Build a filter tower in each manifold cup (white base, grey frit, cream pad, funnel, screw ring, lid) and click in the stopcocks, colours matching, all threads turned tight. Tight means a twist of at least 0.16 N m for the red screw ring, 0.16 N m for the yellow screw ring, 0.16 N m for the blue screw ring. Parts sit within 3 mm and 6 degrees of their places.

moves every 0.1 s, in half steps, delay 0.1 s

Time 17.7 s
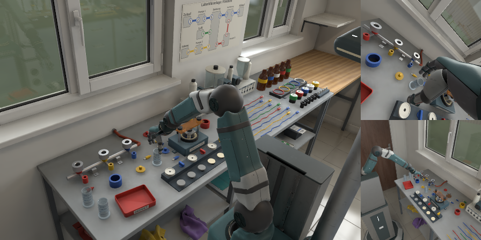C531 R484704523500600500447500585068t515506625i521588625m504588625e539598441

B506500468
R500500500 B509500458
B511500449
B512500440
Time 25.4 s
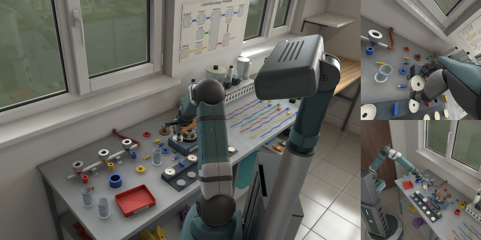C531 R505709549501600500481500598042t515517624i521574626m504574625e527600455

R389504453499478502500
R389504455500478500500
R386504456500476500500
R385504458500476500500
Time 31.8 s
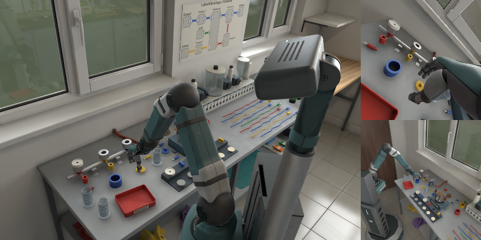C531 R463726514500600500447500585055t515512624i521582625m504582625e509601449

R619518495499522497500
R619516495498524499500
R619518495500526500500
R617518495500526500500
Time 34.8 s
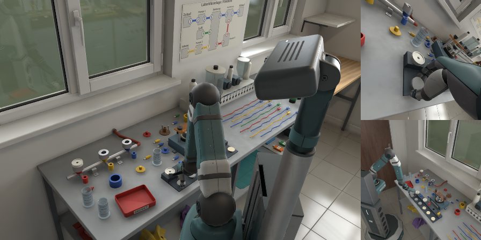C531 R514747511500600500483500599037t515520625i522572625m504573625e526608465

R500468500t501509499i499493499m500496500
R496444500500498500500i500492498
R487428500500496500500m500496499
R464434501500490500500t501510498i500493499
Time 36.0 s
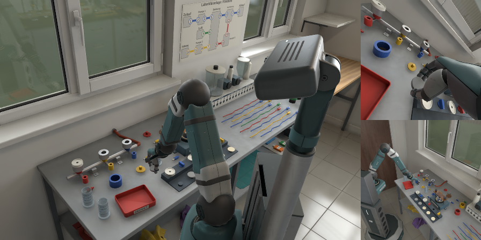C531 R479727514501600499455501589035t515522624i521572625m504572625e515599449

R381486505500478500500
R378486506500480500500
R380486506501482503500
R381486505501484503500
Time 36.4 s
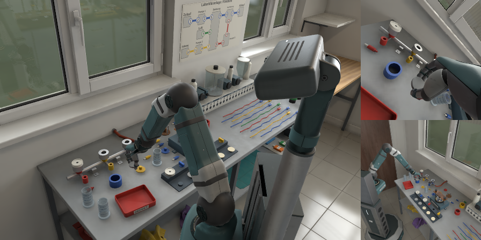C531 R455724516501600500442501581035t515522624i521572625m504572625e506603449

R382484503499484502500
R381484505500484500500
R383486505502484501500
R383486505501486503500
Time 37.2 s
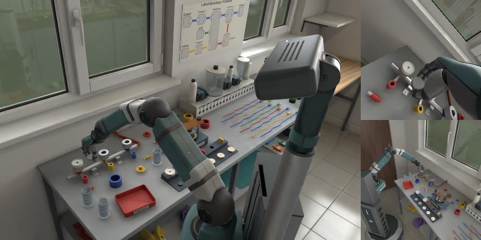C531 R406718518501600500426501567035t515522624i521572625m504572625e486618452

R435520503501494503500
R462528500
R484524501
R496512500
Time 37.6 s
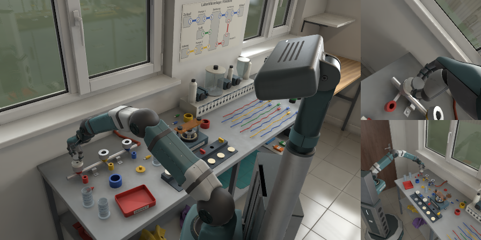C531 R392721519501600500422501563035t515522624i521571625m504572625e478629454

hold
hold
hold
R501508498
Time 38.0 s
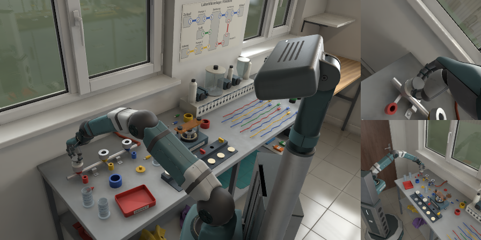C531 R391723519500600500422500563035t515522624i521571625m504572625e478630454

R501516498
R500516500
R500510500
hold
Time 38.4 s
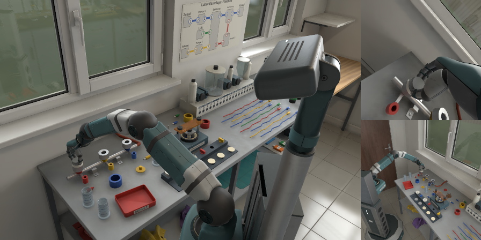C531 R391725519500600500422500563035t515522624i521571625m504572625e477631454

hold
R500500500
hold
Rt500507499i500495499m500498500
R500502500t500502500i500498500m500499500
Rt500499500i500501500m500501500
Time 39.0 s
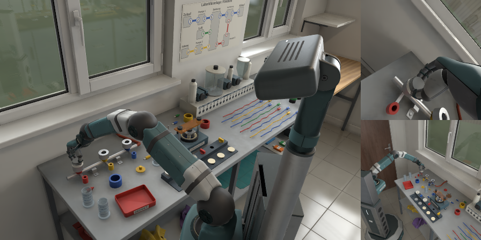C531 R392725519500600500422500563036t515521624i521572625m504572625e477632455

Rt500497500i500503500m500503500
R500504500t500495500i500505500m500506500
Rt500493500i500508500m500509500
Rt500495500i500506500
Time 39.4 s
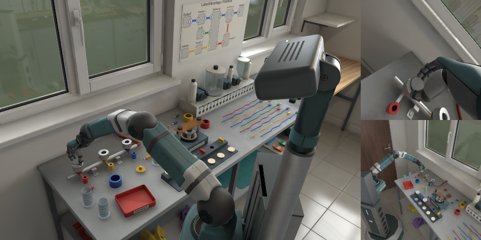C531 R392726519500600500422500563044t515517624i522576625m504576625e477632455

Rm500503500
hold
R500496500
R502478501
R504458500
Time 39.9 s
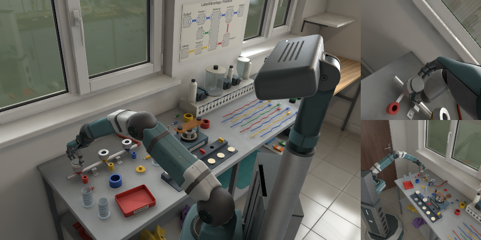C531 R391726519500600500422500563053t515513624i522580625m504581625e477632455

R522448501500502500500
R543450502500504500500
R571470504500508500500
R593492508500510500500
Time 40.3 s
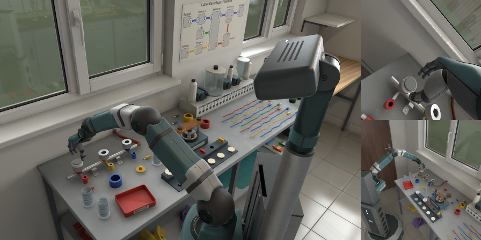C531 R396717519500600500423500564053t515513624i522580625m504581625e481624453

R608506510500514500500
R613508513498514499500
R614508515499516497500
R615508518499516497500
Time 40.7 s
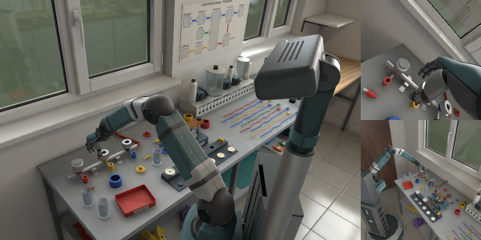C531 R417716521499600500430499571053t515513624i522580625m504581625e491613452

R617508519500518500500
R616508521500518500500
R615508522498520499500
R614510524499520497500
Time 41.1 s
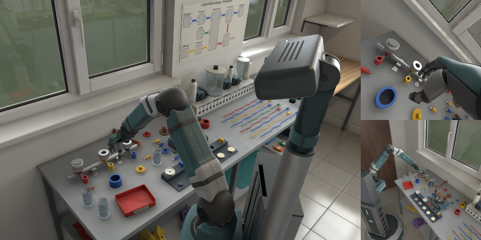C531 R440718524499600500439499579053t515513624i522580625m504581625e501607452

R615510527501520498500
R615508529501522498500
R615508529498522499500
R614508531498522499500
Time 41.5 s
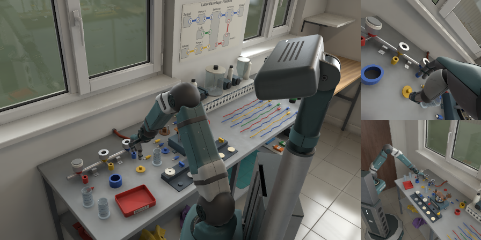C531 R466720530500600500453500588053t515513624i522580625m504581625e512603454

R615508533500522500500
R616510536501524498500
R615510538500524500500
R613512537500524500500
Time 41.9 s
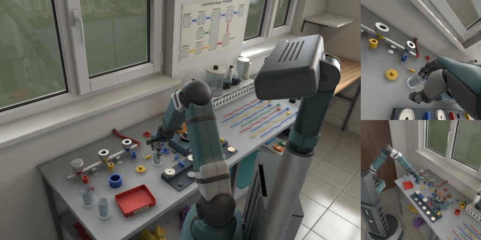C531 R489722537500600500469500595053t515513624i522580625m504581625e521603457

R612512539501522498500
R613510541501522498500
R612510543500522500500
R612510543500522500500
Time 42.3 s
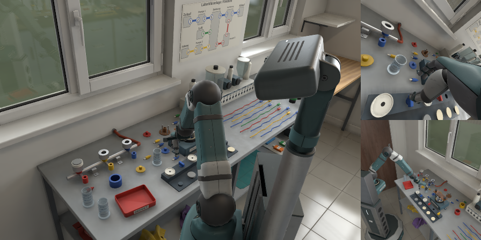C531 R509724544500600500483500599053t515513624i522580625m504581625e527604460

R611512545500522500500
R609512546500522500500
R608510548501520498500
R608510548501518498500
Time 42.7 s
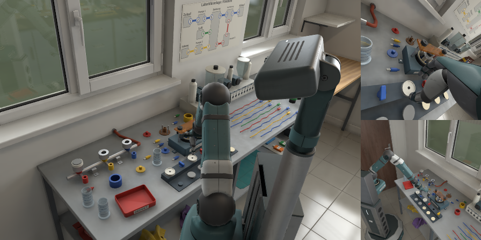C531 R531726553499600499499501600053t515513624i522580625m504581625e536608466

R607512550501518498500
R605512553503518499500
R605512555503516499500
R603512554500516500500
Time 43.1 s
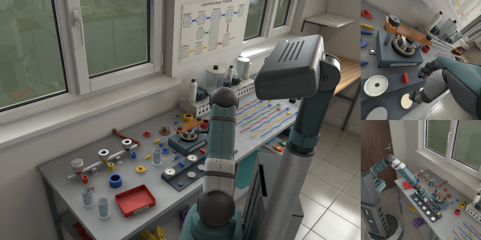C531 R555729565500600500514500599053t515513624i522580625m504581625e547618473

R603512554500516500500
R600514555501514498500
R590516553501512498500
R577522547503510499500
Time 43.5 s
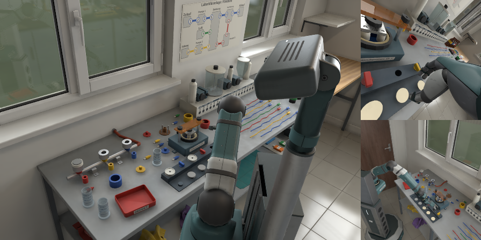C531 R573732576500600499523501597053t515513624i522580625m504581625e553626478

R552534531
R526544514501502498500
R511536505
R504520502
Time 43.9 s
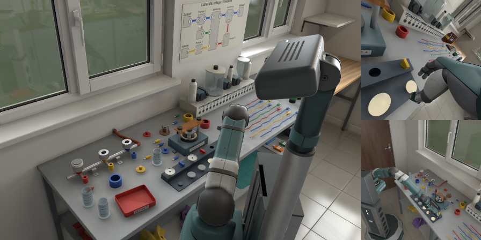C531 R584738583500600499528501596053t515513624i522580625m504581625e559638483

R500506500502502501500
hold
R500500500500500500500
hold
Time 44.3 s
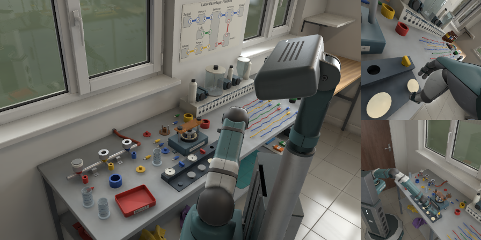C531 R585741583500600500529500596053t515513624i522580625m504581625e559640483

hold
R499510497
R499520497
R498528499
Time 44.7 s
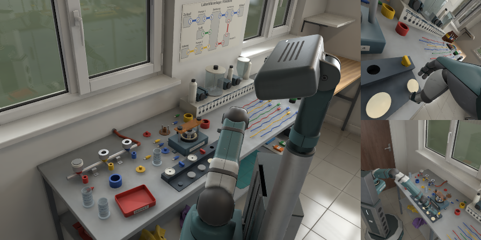C531 R585742583500600500528500596053t515513624i522580625m504581625e559641483

R498530499
R498522499
R500512500
hold
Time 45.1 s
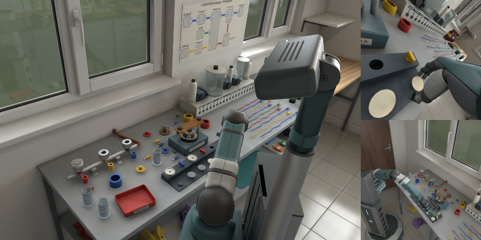C531 R584747583500600500528500596053t515513624i522580625m504581625e559644485

hold
hold
Rt500513500i500488500m500489500
hold
Rt500511500i500489500m500489500
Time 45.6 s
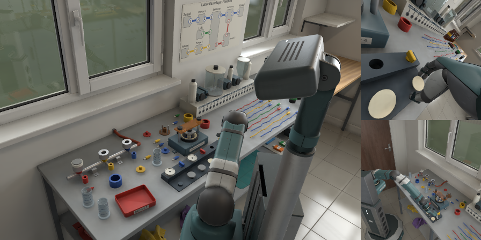C531 R585748583500600500528500596047t515516624i522578626m504578625e559645485

Rt501502499i499499499m500501500
Rt501504499i499498499
hold
R500488500t500506499i500495499m501497499
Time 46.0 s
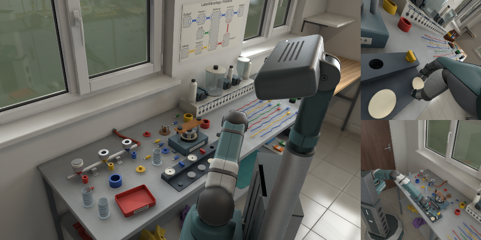C531 R585748583500600500528500596037t515521624i521572625m504573625e559644485

R500468500
R497444497m500497500
R490428493t500505499i500496500m500498500
R473430483500496500500
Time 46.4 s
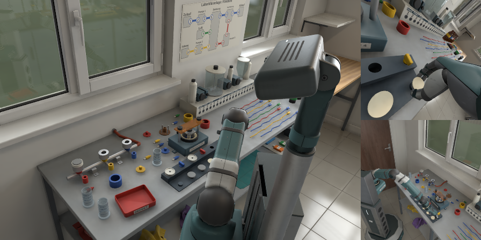C531 R584740582500600500528500596036t515522624i521571625m504573625e558637482

R451450468500494500500
R428472456500490500500
R410484447500488500500
R401488443498486499500
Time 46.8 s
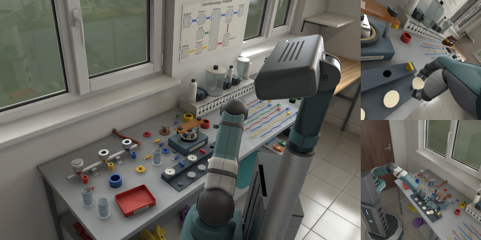C531 R575731577500600501524499597036t515521624i521571626m504573625e554627478

R399488442497484501500
R398490444497484501500t500506499
R395490447499484502500t500507499
R394490449500482500500
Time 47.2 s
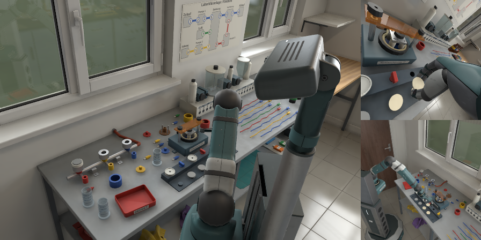C531 R555728565500600500514500599036t515521624i521571626m504573625e546615472

R393490450500480500500i500496499
R392490452497480501500t501506499
R392488452497480501500
R391488454499480502500
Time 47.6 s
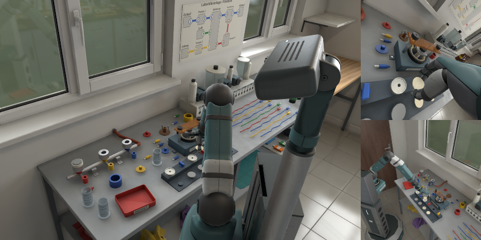C531 R534726554500600500500500600035t515522624i522571626m504573625e537608466

R389490455500478500500
R388490457500478500500
R387490459500478500500
R386490461499476502500
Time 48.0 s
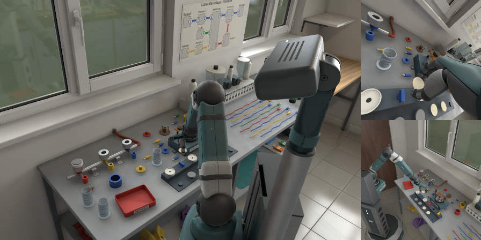C531 R512724545500600500484500599035t515522624i522571626m504573625e528604460

R385490462499476502500
R384490464499476502500
R384492464500476500500
R385492467500476500500
